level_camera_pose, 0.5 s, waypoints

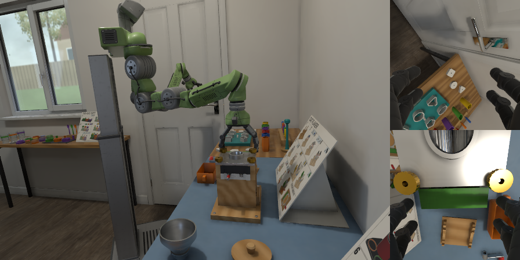R 151 283 910, 0 100 -1, -96 0 27, 116, tips 18 -66 147, 18 66 147, -18 66 147, -18 -66 147. L 12 137 1911, 44 81 39, 61 -59 54, 98, tips 19 57 147, 18 -57 147, -18 -57 147, -18 57 147. Base. Camera 466, -2 21 98, 100 8 0
R538571477500600499404500527116t500500500i500500500m500500500r500500500 L503534728544581539561441554098t500500500i500500500m500500500r500500500 B500500500

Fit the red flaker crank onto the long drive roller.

R538565478500600499404500527116
